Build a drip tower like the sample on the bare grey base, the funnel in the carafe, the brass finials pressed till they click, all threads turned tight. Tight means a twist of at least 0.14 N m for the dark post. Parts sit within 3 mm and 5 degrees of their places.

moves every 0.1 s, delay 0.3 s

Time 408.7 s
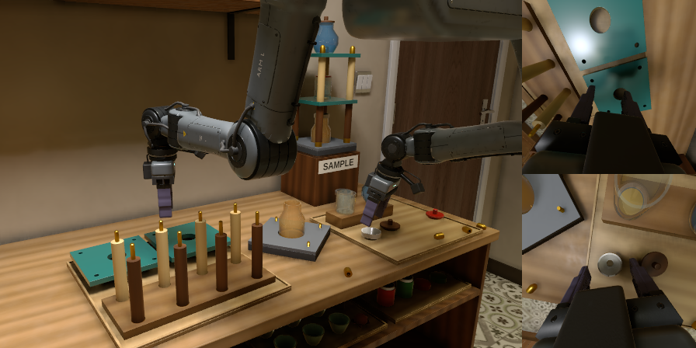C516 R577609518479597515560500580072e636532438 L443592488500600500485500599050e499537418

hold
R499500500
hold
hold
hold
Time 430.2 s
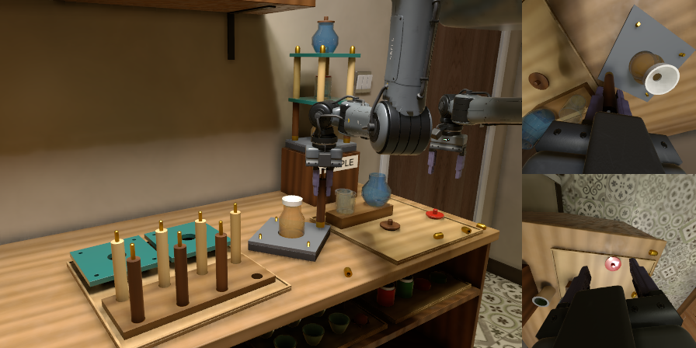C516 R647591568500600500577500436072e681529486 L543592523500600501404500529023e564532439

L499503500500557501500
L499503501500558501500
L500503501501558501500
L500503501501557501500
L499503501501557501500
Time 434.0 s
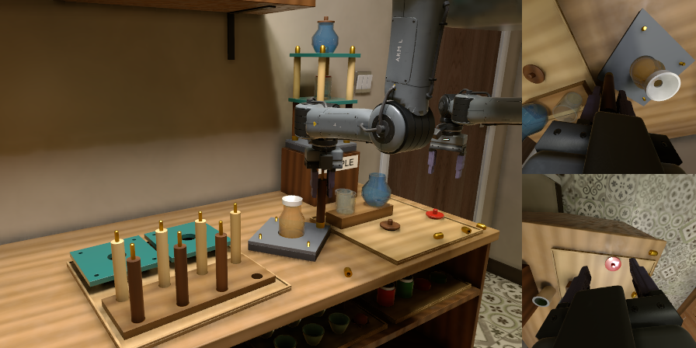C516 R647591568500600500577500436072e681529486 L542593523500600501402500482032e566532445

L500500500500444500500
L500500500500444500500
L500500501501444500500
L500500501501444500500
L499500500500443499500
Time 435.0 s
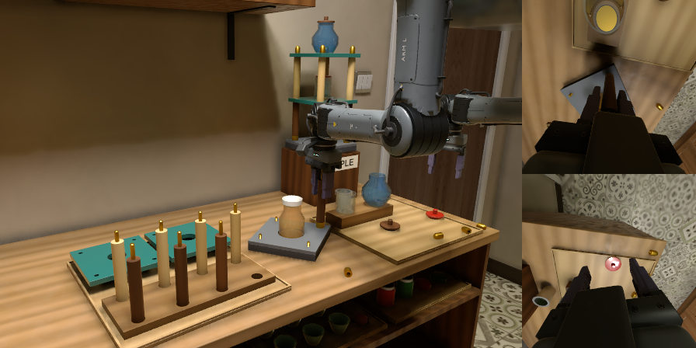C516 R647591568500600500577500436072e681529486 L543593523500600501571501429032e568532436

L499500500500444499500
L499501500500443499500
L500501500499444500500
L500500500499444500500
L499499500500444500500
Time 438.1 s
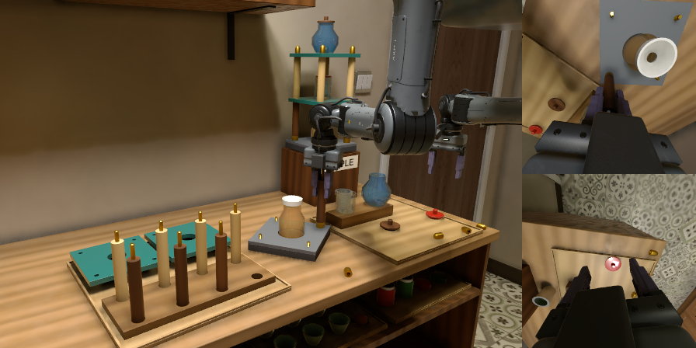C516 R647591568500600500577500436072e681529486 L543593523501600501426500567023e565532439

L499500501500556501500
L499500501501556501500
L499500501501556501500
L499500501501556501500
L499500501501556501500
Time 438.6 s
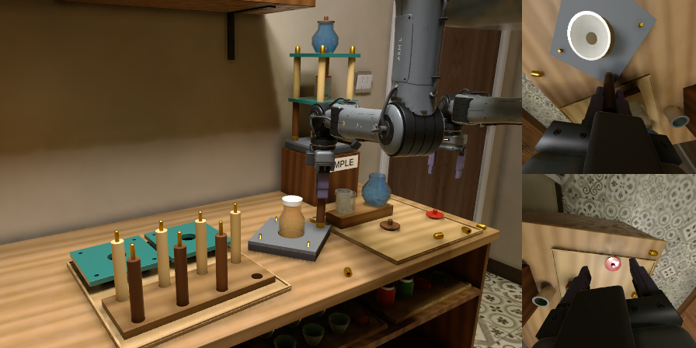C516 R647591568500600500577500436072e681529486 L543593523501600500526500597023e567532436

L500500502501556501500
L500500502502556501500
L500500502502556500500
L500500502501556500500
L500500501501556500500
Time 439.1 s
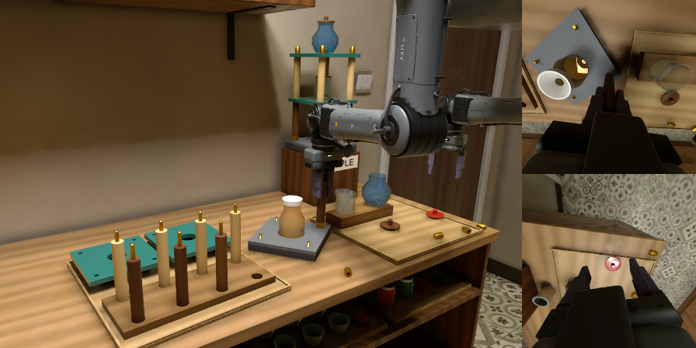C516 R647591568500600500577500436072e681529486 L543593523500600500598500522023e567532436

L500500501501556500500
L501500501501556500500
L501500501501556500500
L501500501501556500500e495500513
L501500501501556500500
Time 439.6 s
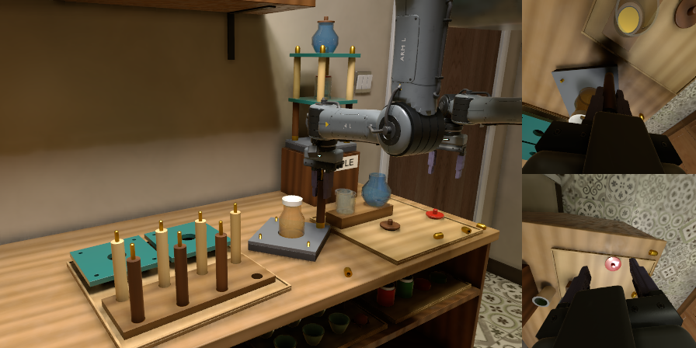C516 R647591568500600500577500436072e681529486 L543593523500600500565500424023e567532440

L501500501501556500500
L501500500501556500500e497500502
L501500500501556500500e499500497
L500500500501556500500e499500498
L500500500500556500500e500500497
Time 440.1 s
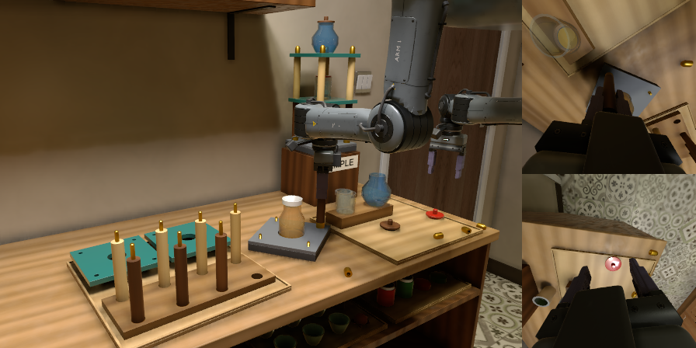C516 R647591568500600500577500436072e681529486 L543594523500600500463500407023e565532446

L500501500500557500500e500501497
L500501500501553500510
L500500500501532500509e498500500
L500500500500511500500
hold
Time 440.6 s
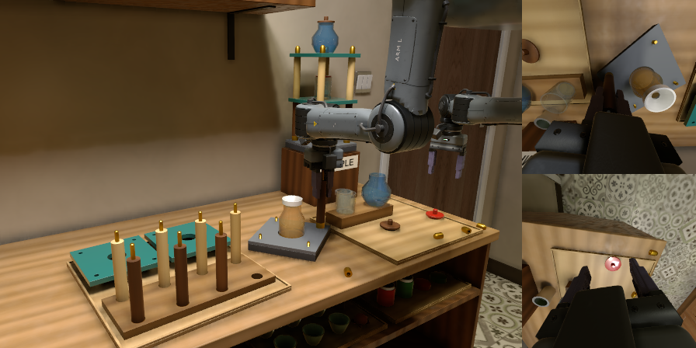C516 R647591568500600500577500436072e681529486 L543594523500600501401500487023e565532446

hold
hold
hold
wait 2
L500500500500476500500
L500500500500452500500
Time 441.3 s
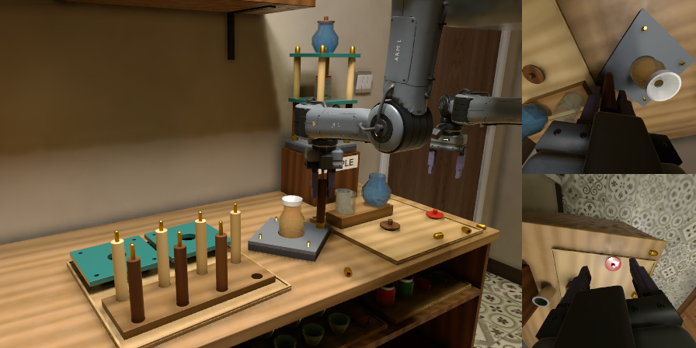C516 R647591568500600500577500436072e681529486 L543594523500600501400500497032e565532446

L501501499500444500500
L501500500500444500500
L500500500500444500500
L500500500501444500500
L500500500501444500500
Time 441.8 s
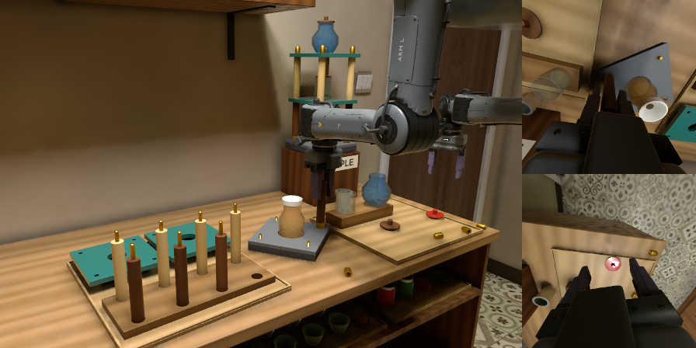C516 R647591568500600500577500436072e681529486 L543594523500600500433500426032e567532441

L500500500500444500500
L500500501500444500500
L499500501500444500500
L499500500500444500500
L500500500500443499500
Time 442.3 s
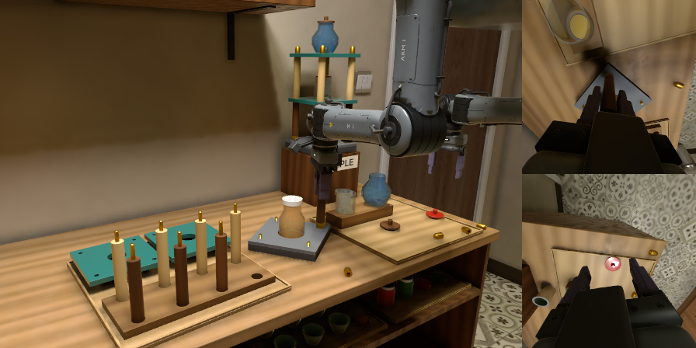C516 R647591568500600500577500436072e681529486 L543594523500600501534501406032e567532437

L500500500500443499500
L500500501500444500500
L499500500500444500500
L500500500500444500500
L500500500500444500500
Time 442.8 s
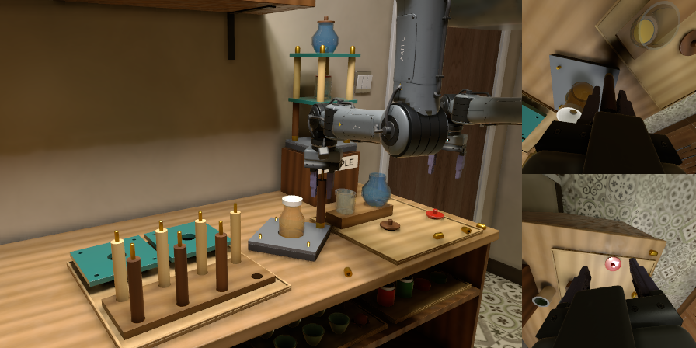C516 R647591568500600500577500436072e681529486 L543594523500600501599500487032e567532436

L499500500500444500500
L499500500500444500500
L500500500500444499500
L500500499500444499500e496501513
L500500500500444500500
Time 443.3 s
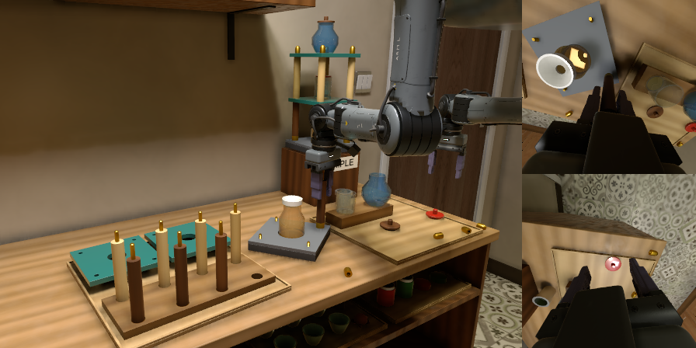C516 R647591568500600500577500436072e681529486 L542594523500600501558499582032e565532438

L500500500499444500500
L500500499499444499500
L500500499500444499500e500499506
L501500500500444500500e501499500
L501500499500444500500e500500499
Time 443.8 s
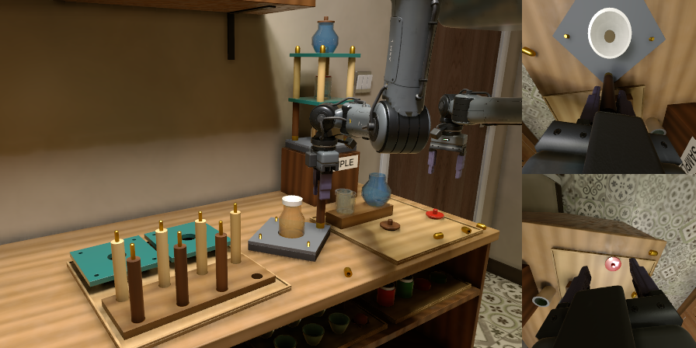C516 R647591568500600500577500436072e681530486 L542594523500600501455499589032e564532445

L500500500500444500500e500500500
L500500500500443499500e500500499
L500500500500447499468e500500499
L501500500500468500500
L500500500500489500500
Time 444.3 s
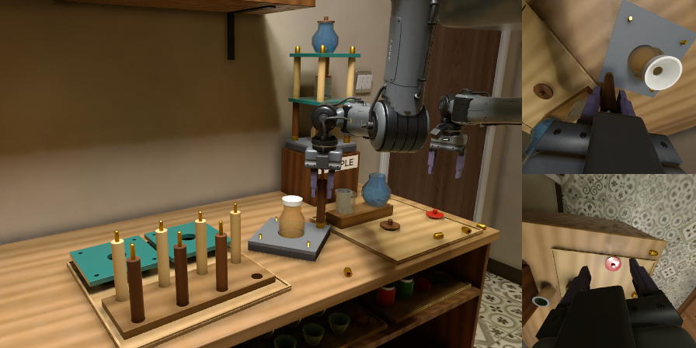C516 R647591568500600500577500436072e681529486 L542594523500600501400500502032e564532445

hold
hold
hold
hold
hold
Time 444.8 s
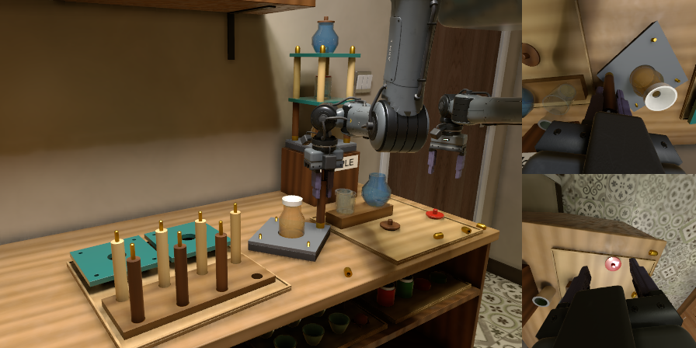C516 R647591568500600500577500436072e681529486 L543594523500600501404500473023e564532445

L500500500500524500500
L500500500500548500500
L500500500500556501500
L500500500500557501500
L499500500500557501500
L499500501500557501500
L499500501500557501500
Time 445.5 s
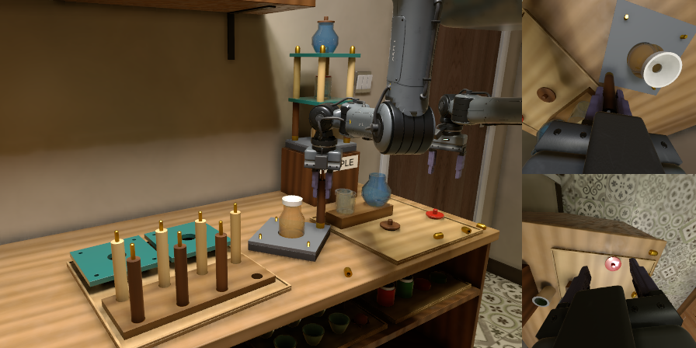C516 R647591568500600500577500436072e681529486 L543594523501600501413500549023e565532440

L499500501500557502500
L499500501501556502500
L499500501501556501500
L500500501501556501500
L500500501501556501500
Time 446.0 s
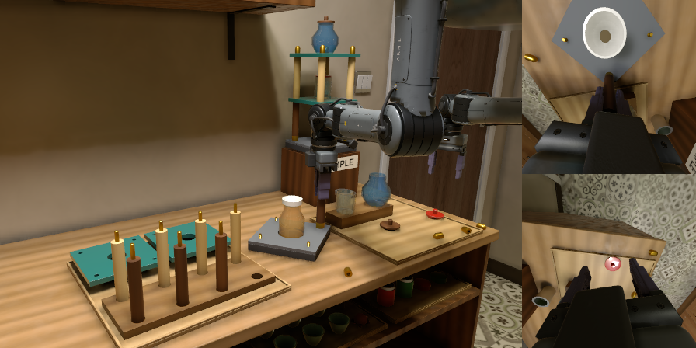C516 R647591568500600500577500436072e681529486 L543594523501600500504500600023e567532437

L500500501501556501500
L500500501502556501500
L500500501502556501500
L500500501501557501500
L500500501501556500500
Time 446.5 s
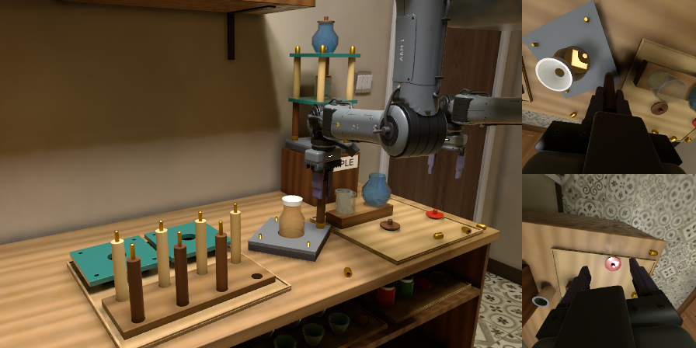C516 R647591568500600500577500436072e681529486 L543594523500600500590500543023e567532436

L500500501501556500500
L500500501501557500500
L500500501501557500500
L500500501501556500500e495500511
L500500501501556500500
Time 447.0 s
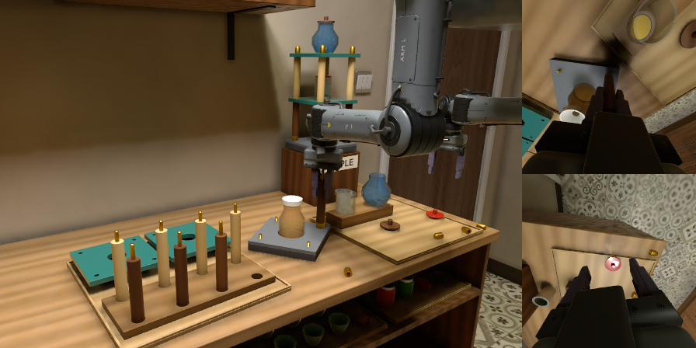C516 R647591568500600500577500436072e681529486 L543594523500600500573500431023e567532439

L500500501501556500500
L500500500501556500500
L500500500501556500500e495500502
L500500500501556500500e497500497
L500500500501556500500e498501498
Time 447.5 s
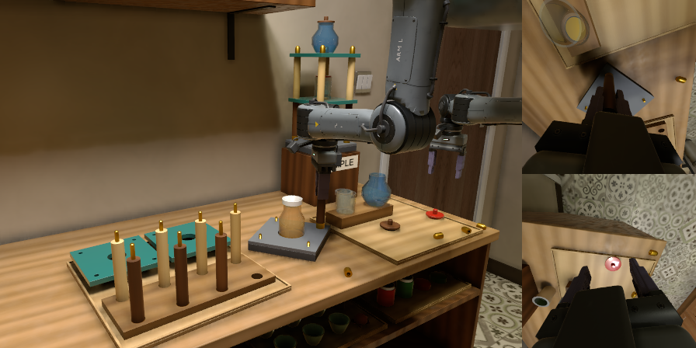C516 R647591568500600500577500436072e681529486 L543594523500600500473500404023e565532446

L500500500501557500500e499501498
L500500500501558500500e498501498
L500501500501554500500e498500499
L499500501501534500500
L500500500500513500500
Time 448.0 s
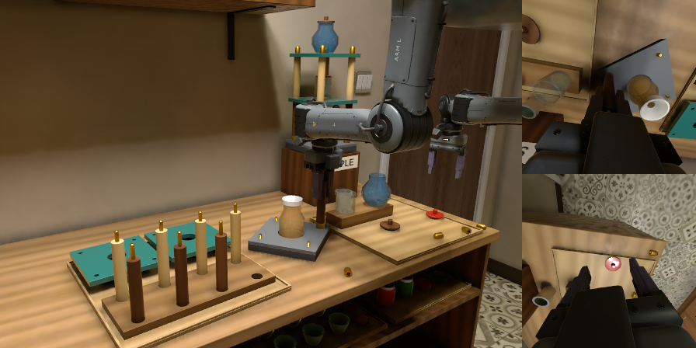C516 R647591568500600500577500436072e680529486 L543594522500600500405500467024e565532445

hold
hold
L500500500500501500527
hold
hold
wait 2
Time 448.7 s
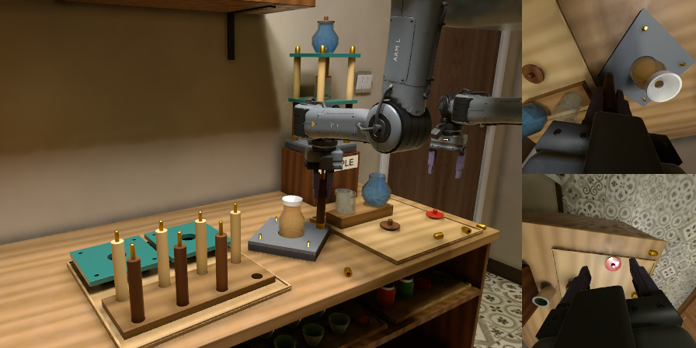C516 R647591568500600500577500436072e681529486 L543594523500600501400500496023e564532446

hold
hold
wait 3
L500500500500475500500
L500500500500450500500
L500501499500443500500
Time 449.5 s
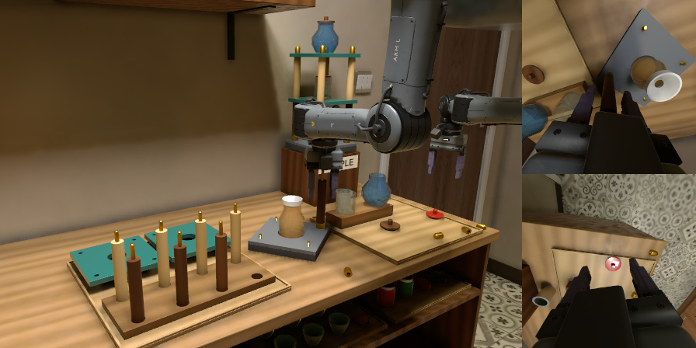C516 R647591568500600500577500436072e681529486 L543594523500600501400500497050e564532446

L500500500500443500500
L500500500500442500500
L501500500500442500500
L500500500501443500500
L500498500501446500500
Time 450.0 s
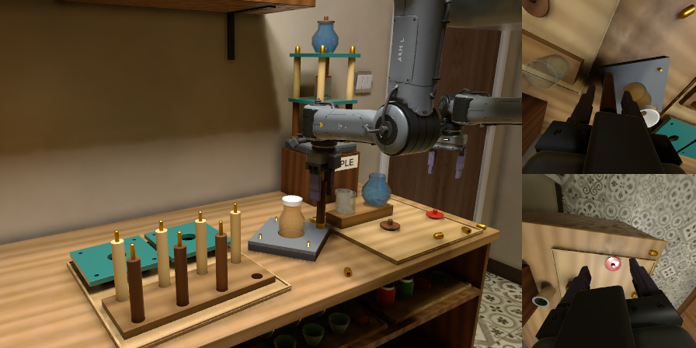C516 R647591568500600500577500436072e681529486 L542594523500600500452500412050e567532440

L500491500500460500500
L500480500500473500500
L499465500500470500500
L498455498500464500500e505500499
L492458490500465500500e501500495
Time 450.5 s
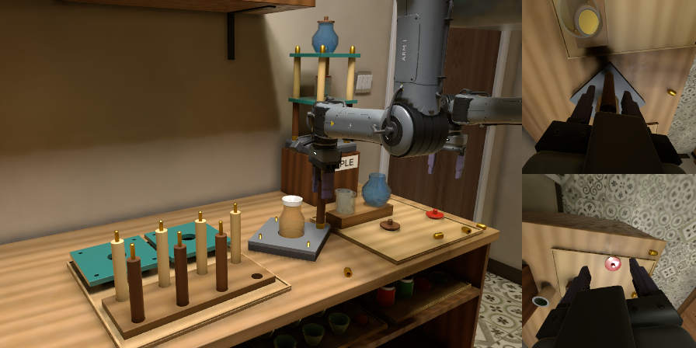C516 R647591568500600500577500436072e681529486 L543589523500600501536501407050e569532437

L483468478499470500500e502499490
L473484466499474500500e506498484
L467498458499476500500e510497480
L465503454500476500500e512496481
L464503454500475500500e513496485
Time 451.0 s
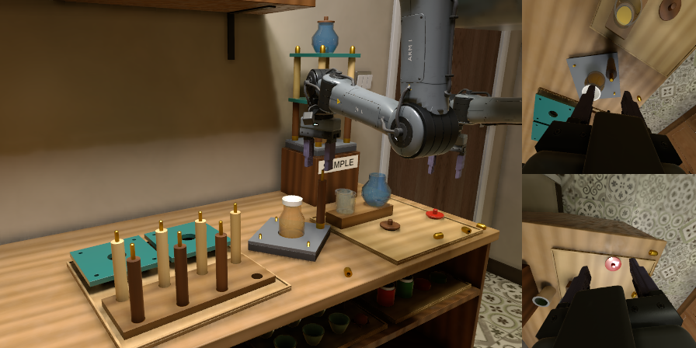C516 R647591568500600500577500436072e681529486 L535571514500600501583501445050e572532432

L463503454499474500500e512497491
L463503454499473500500e510498497
L464503454500473500500e507499501
L464503455500473500500e503500504
L463503455499473501500e498502507
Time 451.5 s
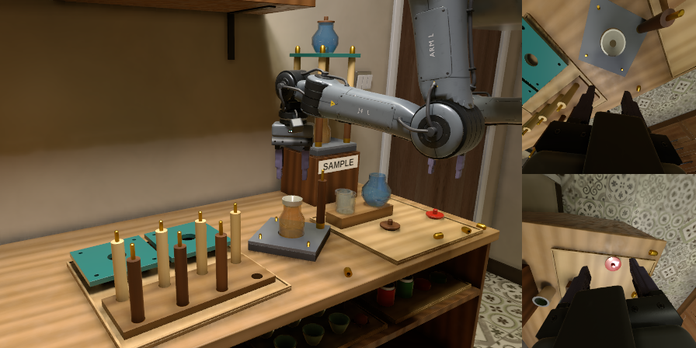C516 R647591568500600500577500436072e681529486 L515572488500600500600500492050e580530426

L463503455499473501500e492503509
L463503455499474500500
L463503455500476500500
L464503456500478501500
L468504460499481500500
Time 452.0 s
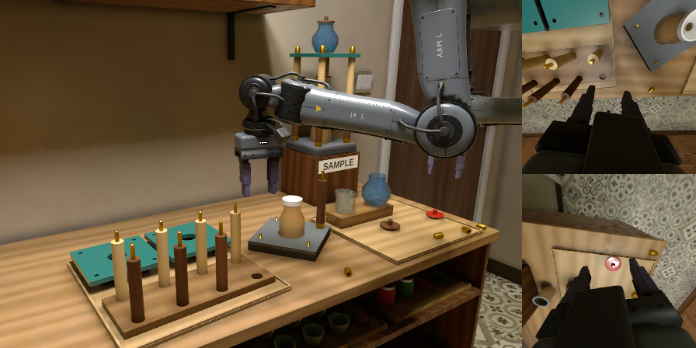C516 R647591568500600500577500436072e681529486 L495574463501600500591499542050e578531431

L476506472499488500500
L486507484499494501500
L494506493
L498502498500500500500
hold
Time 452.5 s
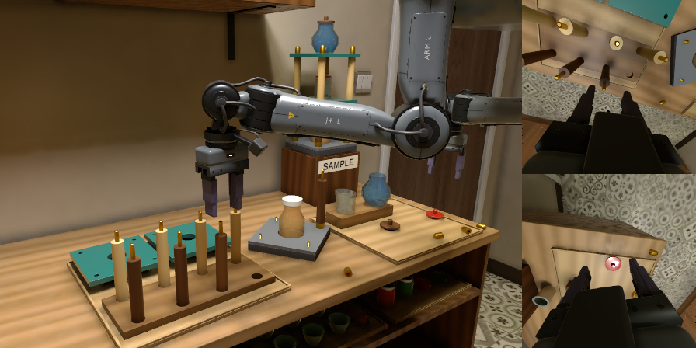C516 R647591568500600500577500436072e681529486 L480577445500600500574500567050e569532435

L500500501500500500500
L501502501
L500508500
L500517500
L500526501
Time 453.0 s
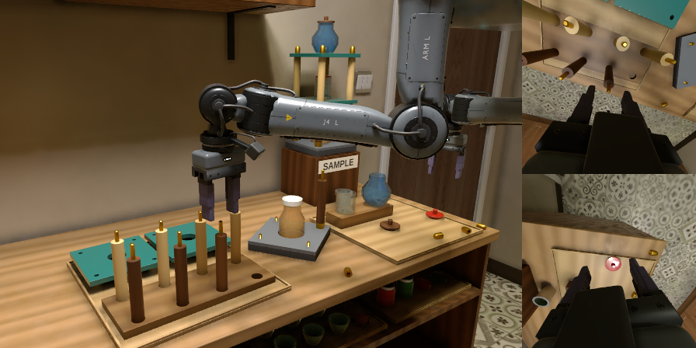C516 R647591568500600500577500436072e681529486 L480578445500600500574500568050e569532435

L500533500
L500533500
L500529500
L500522500
L501514500
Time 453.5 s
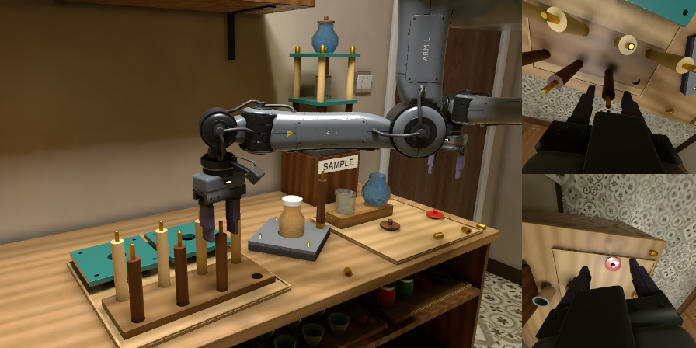C516 R647591568500600500577500436072e681529486 L480592445501600500574499567050e569532439

L500506500
hold
L500500500
L500500500500500500460
L500500500500500500460
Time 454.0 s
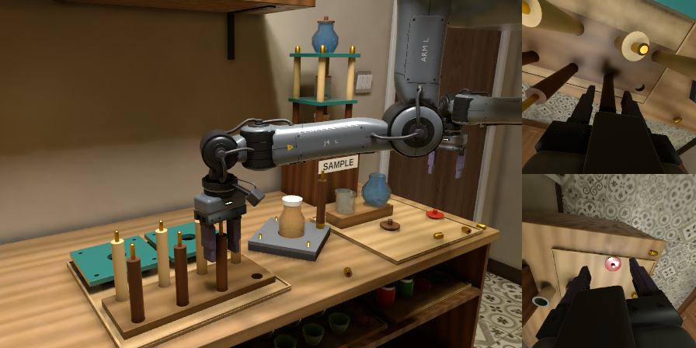C516 R647591568500600500577500436072e681529486 L480599445500600500574500567050e569532441

L500500500500500500460
L500500500500500500460
L500500500500500500471
hold
hold
hold
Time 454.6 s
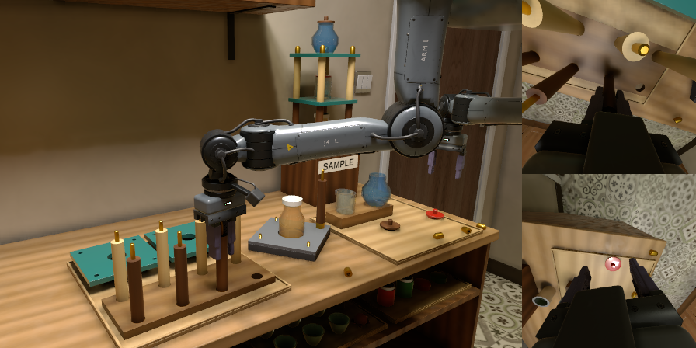C516 R647591568500600500577500436072e681529486 L480599445500600500574500567023e569532442

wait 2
L500494500
L500488500
L500480500
L502474503500497500500
L513474517500481500500
L524478534500463500500
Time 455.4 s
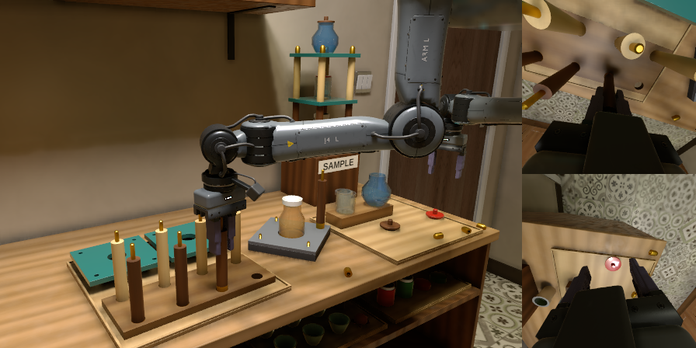C516 R647591568500600500577500436072e681529486 L480594445500600500574500567023e569532440

L532488546500453500500
L533497551500448499500
L529500553501445499500
L522500554501444500500e473499490
L516500556500444500500
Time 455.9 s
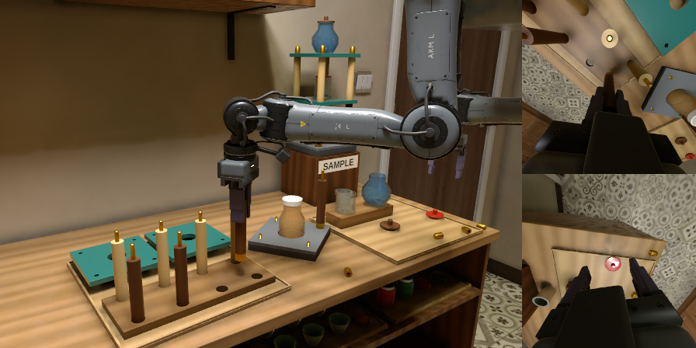C516 R647591568500600500577500436072e681529486 L495585466500600500503500600023e573531428

L511500556500444499500
L509500557501444500500
L508500558500444500500
L508500557500446500500
L507499556500448500500e485497544
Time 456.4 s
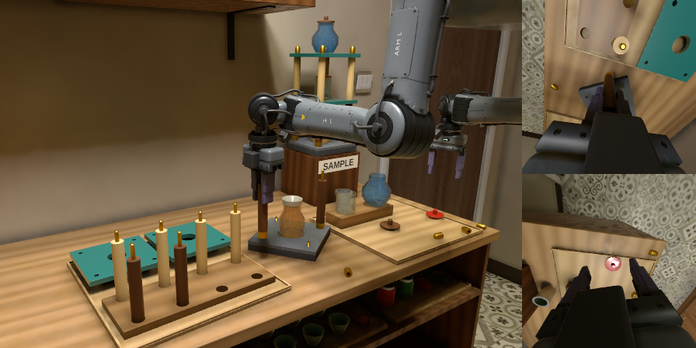C516 R647591568500600500577500436072e681529486 L503585497500600500414500550023e555531431

L514499555500451500500e498497542
L521499553501455501500e505497539
L520502540501467501500e511498530
L515506525500480500500e514499520
L507506511500490500500
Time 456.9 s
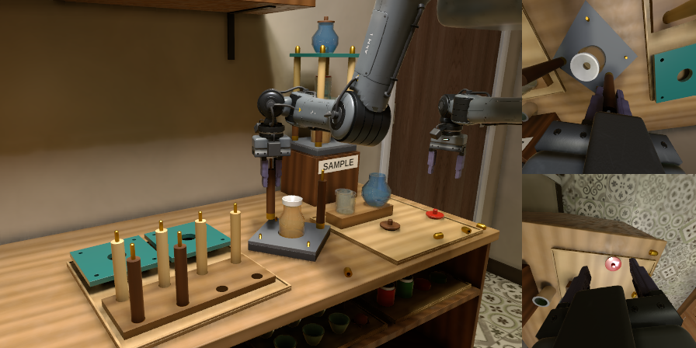C516 R647591568500600500577500436072e681529486 L510585525500600500405500468023e548529454

L502502503
hold
hold
hold
hold
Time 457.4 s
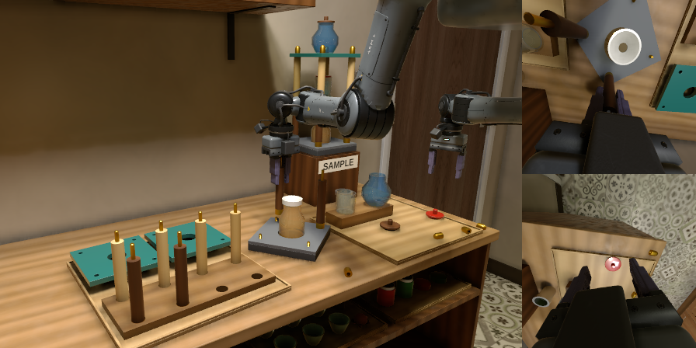C516 R647591568500600500577500436072e681529486 L514587532500600500413500450023e552529460

hold
L499500499
hold
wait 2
L498503505
L495505510
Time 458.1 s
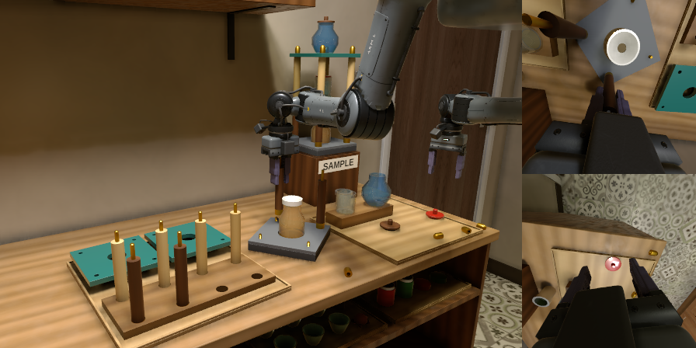C516 R647591568500600500577500436072e681529486 L514587531500600500413500450023e552529460

L496505509
L498505504
L500506500
L500507500
L499508500
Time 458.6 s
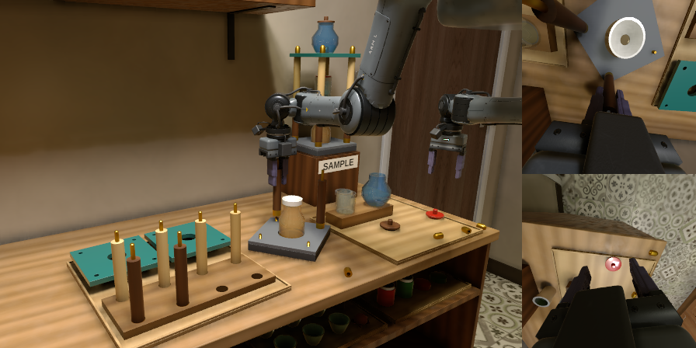C516 R647591568500600500577500436072e681529486 L512589534500600500413500450023e554528465

L500509500
L500506500
hold
hold
L500503500500524500500
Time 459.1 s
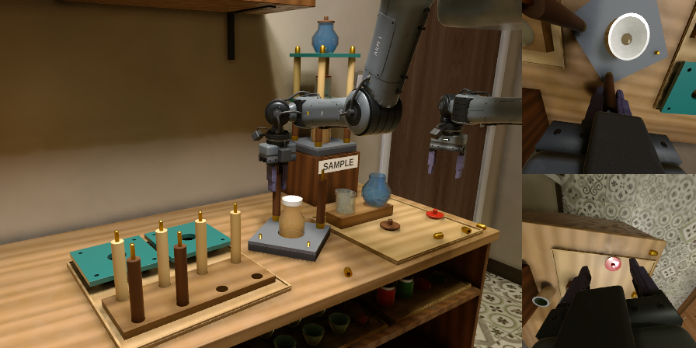C516 R647591568500600500577500436072e681529486 L512592534500600500413500450023e557528467

L500503500500549500500
L500503500500557500500
L500503500500557501500
L500503500500557501500
L500503500499557501500
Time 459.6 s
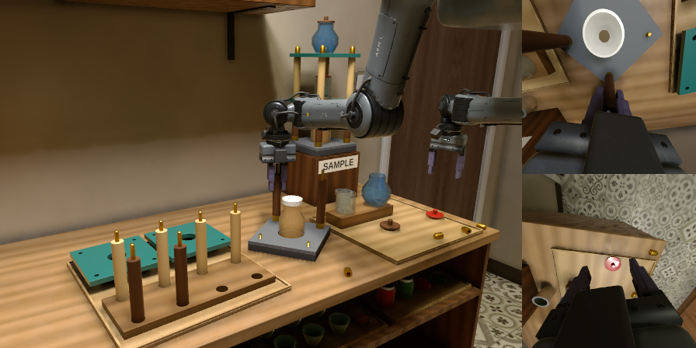C516 R647591568500600500577500436072e680529486 L512592535500600500401500516023e557529462

L500503500499557501500
L500503500500558501500
L500503500500558501500
L500503500500557501500
L500503500500557501500
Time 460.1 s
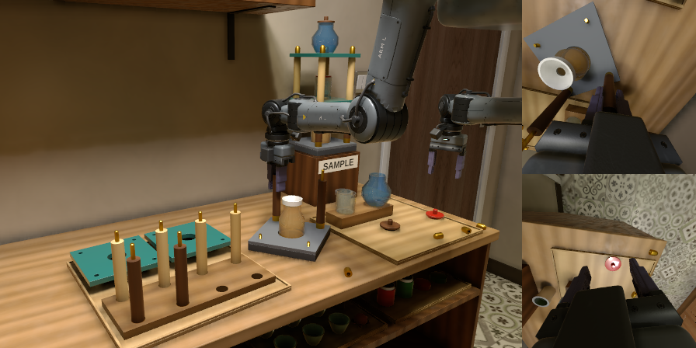C516 R647591568500600500577500436072e680529486 L512592535500600500459500591023e558530457

L500504500500558501500
L500504501500558501500
L500504500500557501500
L500504500500557501500
L500504500500557501500
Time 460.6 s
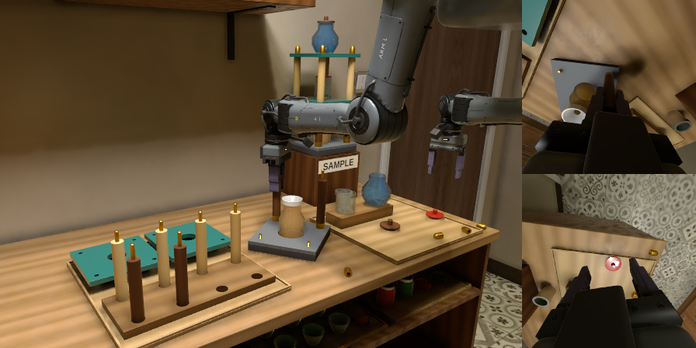C516 R647591568500600500577500436072e681529486 L512593535501600500562500579023e556530456

L500504501501558501500
L500504501501558501500e485497504
L500504501501557501500
L500504500500557501500
L500504500500557500500
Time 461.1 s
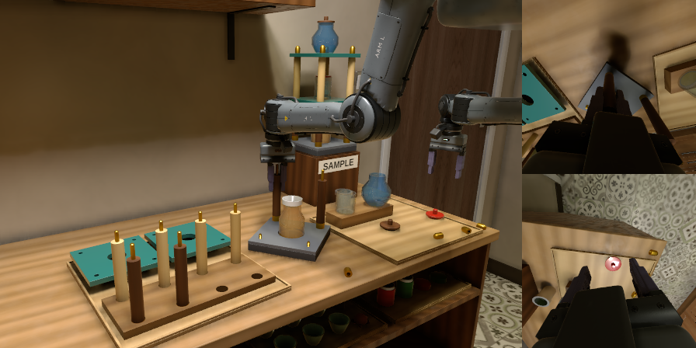C516 R647591568500600500577500436072e681529486 L512593535500600500598500482023e552529459

L500504500500558500500
L500504500500558500500e479494501
L500504500500557500500e488497498
L500504500500557500500e495500497
L500504500500557500500e496500497
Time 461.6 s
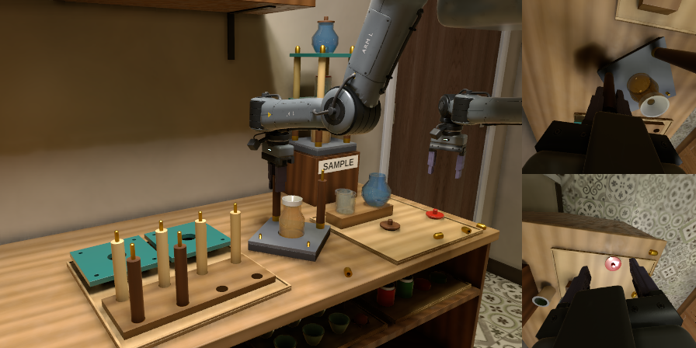C516 R647591568500600500577500436072e681529486 L512593535500600500530500404023e543527462

L500504500500557500500e497500497
L500504500500557500500e495499497
L500504500500558500500e496500497
L500504500500554500510e499501497
L500504500500533500509e499501497
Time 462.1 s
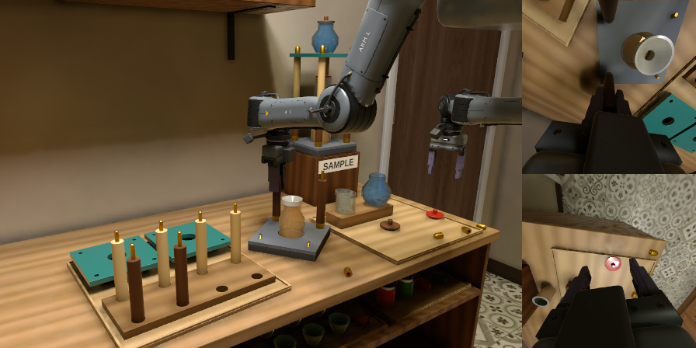C516 R647591568500600500577500436072e681529486 L512593535500600500430500429023e542526462

L500504500500511500500
hold
hold
hold
hold
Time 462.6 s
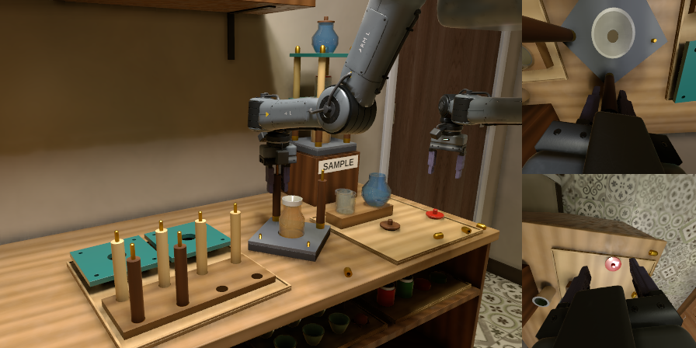C516 R647591568500600500577500436072e681530486 L512594535500600500404500473033e542527461

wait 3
L500500500500476500500
L500500500500452500500
L502500500500444500500
L500500500500444501500
L499500500500444501500
